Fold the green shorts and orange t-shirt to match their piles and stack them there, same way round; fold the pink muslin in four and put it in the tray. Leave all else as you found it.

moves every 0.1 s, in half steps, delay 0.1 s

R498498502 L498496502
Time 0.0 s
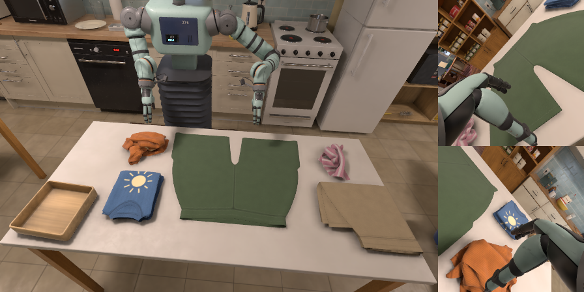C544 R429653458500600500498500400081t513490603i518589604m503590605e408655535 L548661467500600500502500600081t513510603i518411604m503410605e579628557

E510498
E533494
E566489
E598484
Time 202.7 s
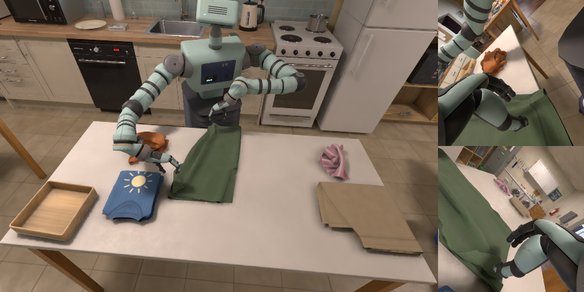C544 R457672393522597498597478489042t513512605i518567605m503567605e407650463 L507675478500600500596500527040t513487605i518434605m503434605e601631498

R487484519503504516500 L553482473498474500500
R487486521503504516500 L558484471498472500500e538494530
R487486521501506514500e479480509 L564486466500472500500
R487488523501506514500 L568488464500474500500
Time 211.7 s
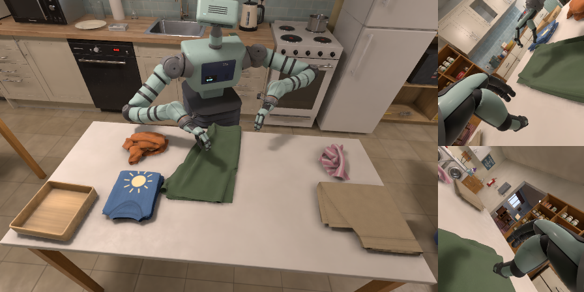C544 R493668423538583459555444438042t513512605i518567605m503567605e400672482 L553670456486591461545541580040t513487605i518434605m503434605e628644537

R550504563492490492500 L499502514479480511500
R550506561492492492500 L497504516481480511500
R548508561494492494500 L497506516481480511500
R545508557494492494500 L497506518483482511500
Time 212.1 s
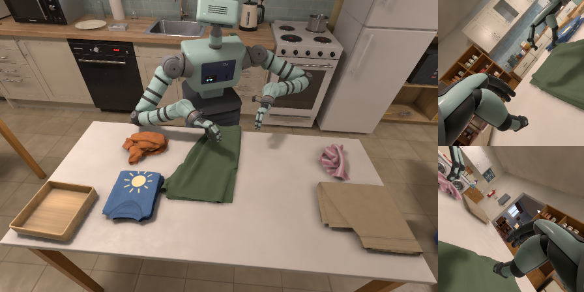C544 R504669436545578457556438445042t513512605i518567605m503567605e408682487 L552670458485583446528556578040t513487605i518434605m503434605e625659544

R498498502500500500500 L498498502500500500500
R498498502
hold
hold
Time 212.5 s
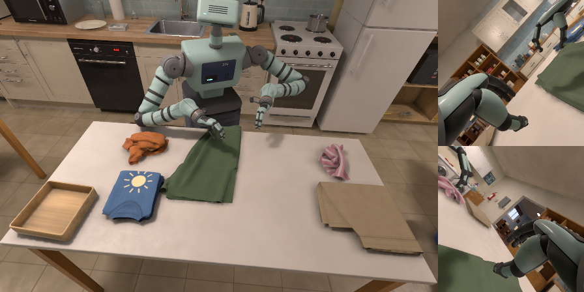C544 R505670438545578456556437446042t513512605i518567605m503567605e408682487 L552671459485581444526558577040t513487605i518434605m503434605e625659544

L498496500
hold
Re496492494
Re491486490
Re489482489
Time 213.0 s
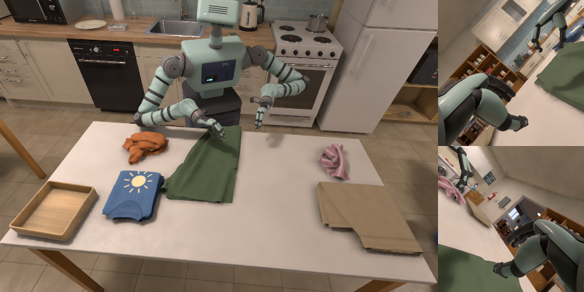C544 R505670438545578457556437446042t513512605i518567605m503567605e407681486 L552671459485582444526558577040t513487605i518434605m503434605e625659544

hold
hold
hold
hold
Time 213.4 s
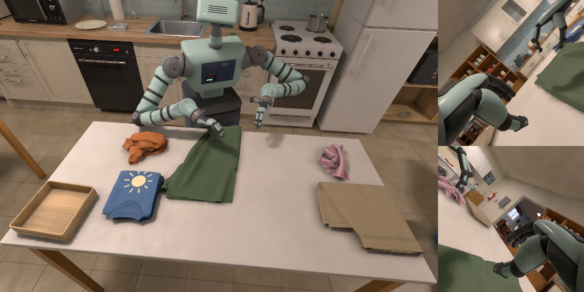C544 R505670438545578457556437446042t513512605i518567605m503567605e406680485 L552671459485581444526558577040t513487605i518434605m503434605e625659544

hold
Re487478485
Re470442464
Re465418454
Re469410454
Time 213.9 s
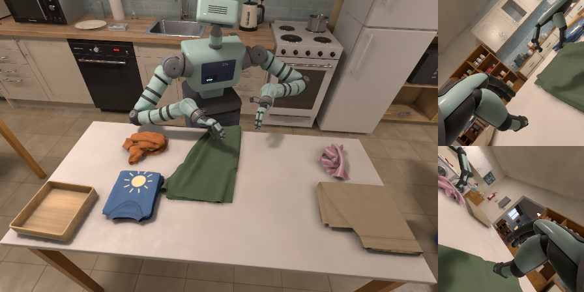C544 R505670438545578456556437446042t513512605i518567605m503567605e401669479 L552671459485581444526558577040t513487605i518434605m503434605e625659544

Re477410455
Re486414459
Re494426468
hold
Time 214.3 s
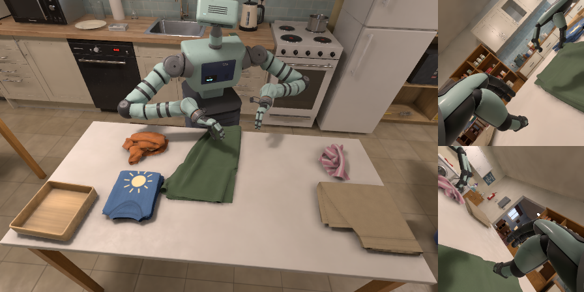C544 R505670438545578456556437446042t513512605i518567605m503567605e397651470 L552671459485582444526558577040t513487605i518434605m503434605e625659544

hold
hold
hold
B499501499
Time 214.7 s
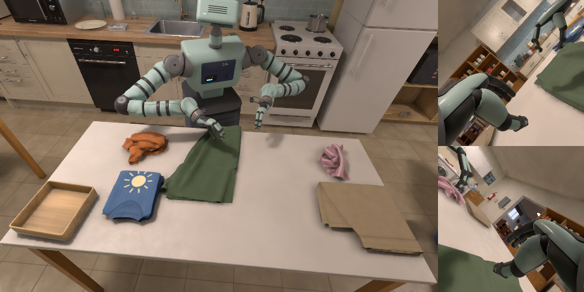C544 R505670438545578457556437446042t513512605i518567605m503567605e397650470 L552671459485582444526558577040t513487605i518434605m503434605e625659544

B494505491
B485514477
B476523463
B469531450
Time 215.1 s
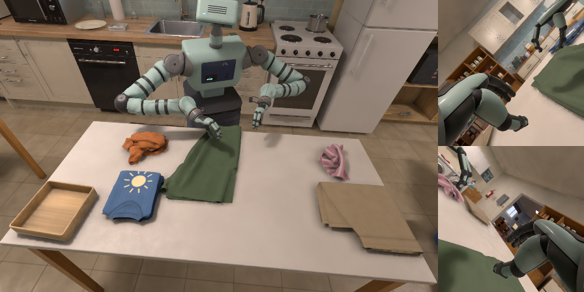C544 R500670444542578454553438442042t513512605i518567605m503567605e395650484 L548671462482582445531557576040t513487605i518434605m503434605e627659544

B463538440
B458542434
B457544431
B458543431
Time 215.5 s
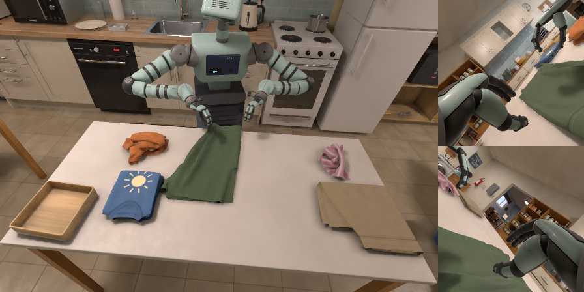C544 R489669469532578446540437433042t513512605i518567605m503567605e394650527 L540671476471581450545558568040t513487605i518434605m503434605e633659540

B460540435
B464536443
B471529454
B479520467
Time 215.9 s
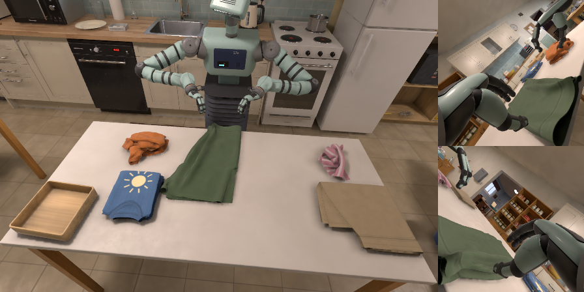C544 R484669491522578441528437427042t513512605i518567605m503567605e399650565 L536670490463581455556558559040t513487605i518434605m503434605e637659536

B489510482
hold
hold
hold
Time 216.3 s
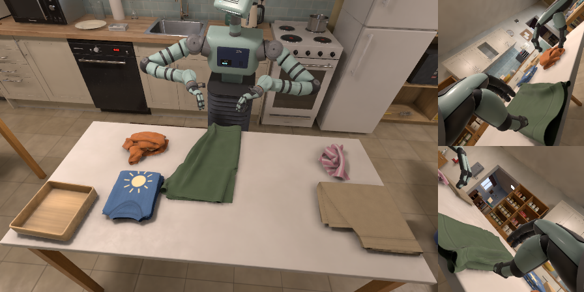C544 R482670494521578441526438426042t513512605i518567605m503567605e401650571 L534671491461582457558558557040t513487605i518434605m503434605e637659534

hold
hold
hold
hold
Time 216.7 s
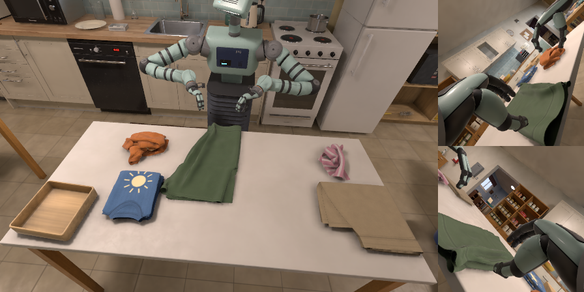C544 R483669494520578441526437426042t513512605i518567605m503567605e401650571 L534671492461581457558558557040t513487605i518434605m503434605e637659535

hold
hold
hold
E508500
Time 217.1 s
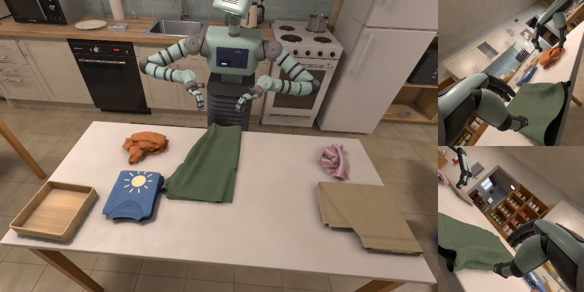C544 R482670494521578441526438426042t513512605i518567605m503567605e401650571 L534671491461582457558558557040t513487605i518434605m503434605e637659535

E531500
E559500
E578500
E576500
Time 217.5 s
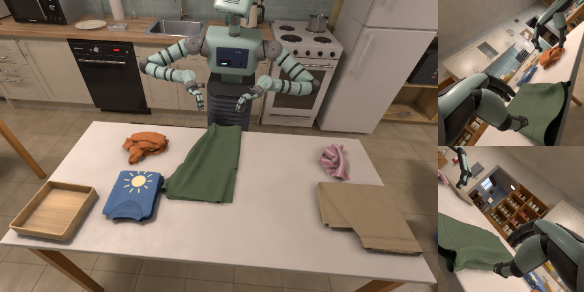C544 R482670494521578441526438426042t513512605i518567605m503567605e401650571 L534671491461582457558558557040t513487605i518434605m503434605e637659535

E553500
hold
hold
hold
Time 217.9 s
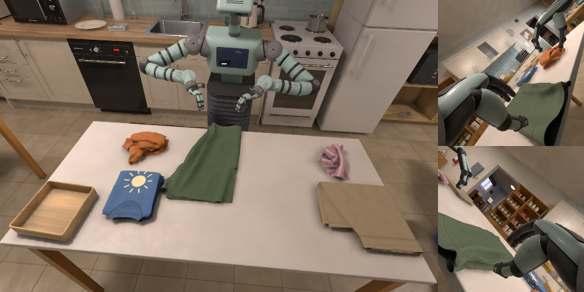C544 R482670494521578441526438426042t513512605i518567605m503567605e401650571 L534671491461582457558558557040t513487605i518434605m503434605e637659535

hold
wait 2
R505506503t500498500i500502500m500502500 L501504504t500502500i500498500m500498500
R511514507 L501514506498498502500t500503500i500497500m500497500
R516524510498498498500 L503524506497496505500
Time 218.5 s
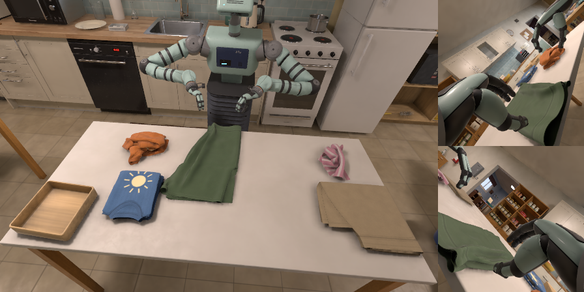C544 R483671494520578441526438426044t513511605i518568605m503568605e402652571 L534672492461581457558558557041t513488605i518433605m503434605e637661536

R520532511 L503530508497494505500
R524538513496498499500 L501536510497494505500
R526542512496496499500 L501540510495494507500
R526544512 L503542510495494507500
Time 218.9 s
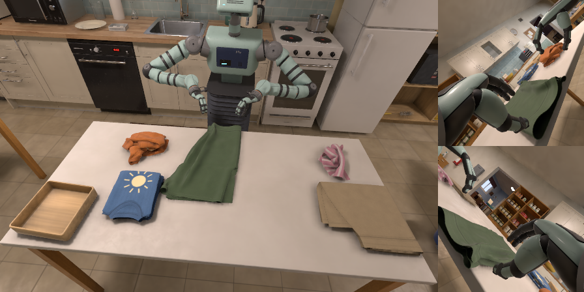C544 R488679496522576439526435428046t513510605i518569605m503569605e405662573 L534680493460579453553562558045t513490605i518431605m503432605e636671544

R526544512498498498500e521540507 L503542510497494505500
R524540513496498499500 L501540510497494505500
R522536511 L501534510497494505500
R516528510498498500500 L501526508497496505500
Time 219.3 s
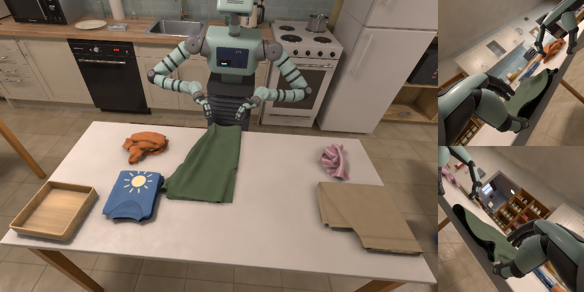C544 R493689498524575438527434430046t513510605i518569605m503569605e410671575 L535689494459576449548565558045t513490605i518431605m503431605e635679553

R511518507 L501518504e496512515
R507508503 L501508504e499504504
hold
hold
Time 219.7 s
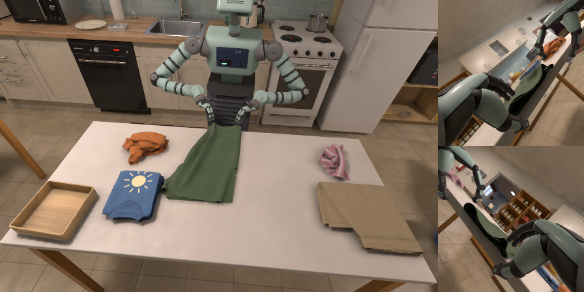C544 R495693499524575438528433431046t513510605i518569605m503569605e411674576 L535693495459574448546567558045t513490605i518431605m503431605e634681555

hold
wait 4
R502498498t500494500i500505500m500505500 L498498498t500506500i500495500m500495500
R505500493t500493500i500507500m500507500 L493500495t500507500i500493500m500493500
R508500489 L489500492
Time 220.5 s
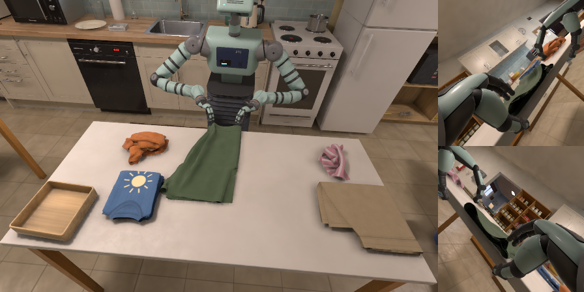C544 R496693498524575438528433431054t513506605i518573605m503573605e412674576 L534693494459574448546567558053t512494605i518428605m503428605e633682555

R512500486 L484500490
R514500482 L484502488
R513500480 L484502486t500501500
R513500480 L486500484
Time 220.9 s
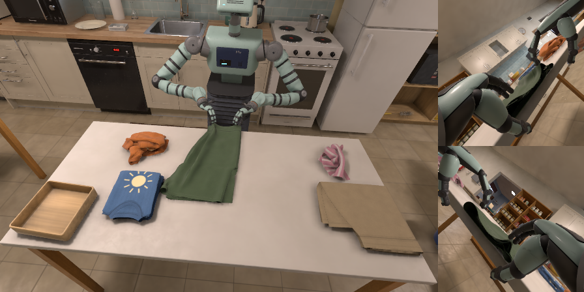C544 R498694494525575438528433431059t513504605i518575605m503576605e415675572 L531694491459574448546567558059t512496605i518425605m503425605e630683552

R511500480 L488498484
R507500479e509496479 L491498481e489496481
R505498477e507494479 L493498481e489496481
R505496479e507496481 L495498480e492496483
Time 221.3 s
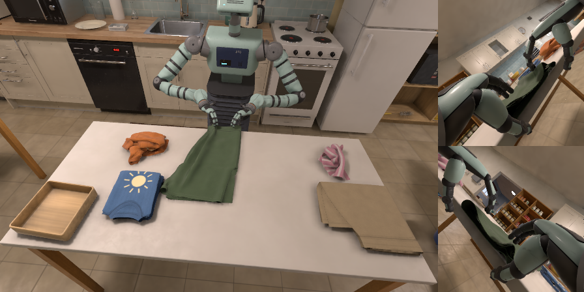C544 R500694489524575438528433431059t513503605i518575605m503576605e417675568 L529694487459575448546567558060t512497605i518425605m503425605e627683548

R503496479 L495496480e492496483
R501496480 L497496482e494494485
R499496482 L500496484e496494486
R500496488 L500496486e497496490
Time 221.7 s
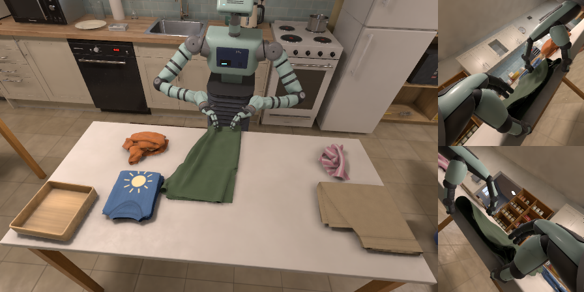C544 R501694484525575438528433431059t513503605i518575605m503576605e418674564 L528694482459574448546567558060t512497605i518425605m503425605e626682545

R501496492 L501496490e497496492
Le497498494
R500496500
hold
hold
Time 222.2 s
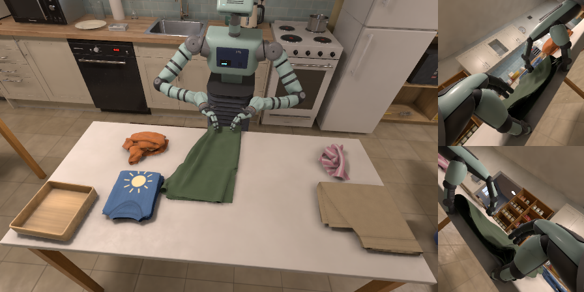C544 R501694483525575438528433431059t513503605i518575605m503576605e419674563 L528694481459574448546567558060t512497605i518425605m503425605e626681544

R500494502 L500494502
R500492502 L500490502
R500488502 L500488500
R500484500 L500486500
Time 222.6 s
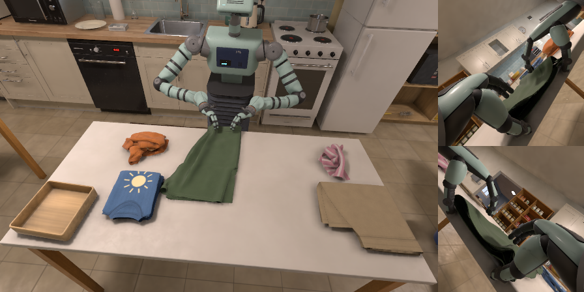C544 R501693483524575438528433431059t513503605i518575605m503576605e419674563 L528693481459574448546567558060t512497605i518425605m503425605e626681544

R500482498 L500482500
R500482498 L500480498
R499486494 L501486494
R501490492 L501492492
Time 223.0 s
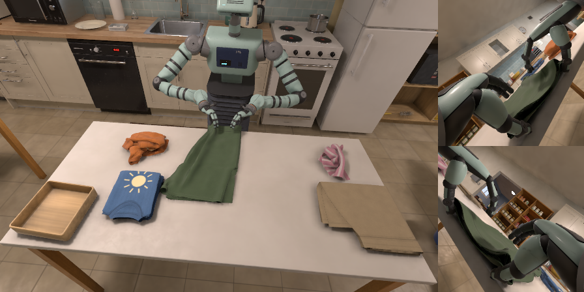C544 R501690482524575438528433431059t513503605i518575605m503576605e418672562 L528690480459574448546567558060t513497605i518425605m503425605e626679542

R501494490 L499494490
R498496488 L498496486
R498500486t499504500 L498498484t498496500
R497500482t498506500 L497500482t497494500
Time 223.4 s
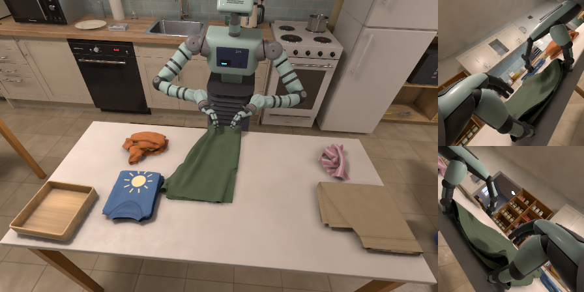C544 R500689480525575438528434430066t515497604i518575605m503576605e419671560 L528689478459575448546566559066t516503604i518425605m503425605e626678540

R497502482t497508500 L495502482t496491500e493496491
R497502482t495511501 L496502486t498497500e495498493
Rt493513501 Lt500499500e497500496
Rt491516500 Lt500501500
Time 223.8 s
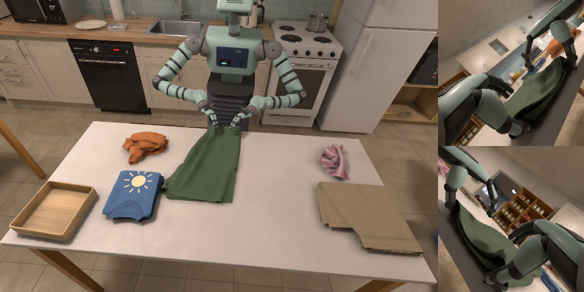C544 R500689479525576440528435429069t518494604i518575605m503576605e419670559 L527689475459575448546567558059t512496604i518425605m503425605e625678539

Rt490518500
Rt490520500
Rt489521499
Rt488522499
Rt488524498 L499498496
Rt487525498 L499500496
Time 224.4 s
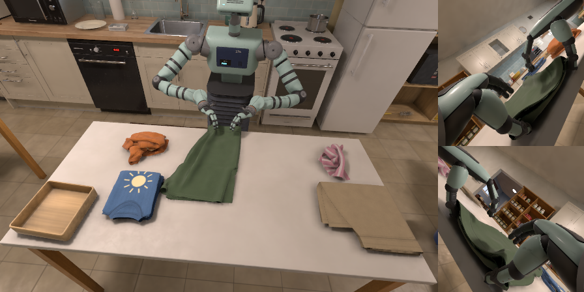C544 R500689479525576440527435429067t517496604i518575605m503576605e419670559 L527689475459574447546567558059t512497604i518425605m503425605e625678538

Rt487526497
Rt487527497
Rt487528496
Rt486529496 Lt501500501
R498500486t486529495
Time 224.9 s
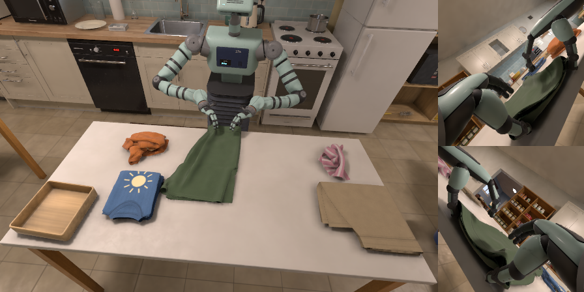C544 R500689480525576440527436429065t516497604i518575605m503576605e419670559 L527689475459574447546567558060t512497604i518425605m503425605e625678538

R498500488t486530495
R499498492t486529495
R499496496t486529495
R500496500492498501500e499502506
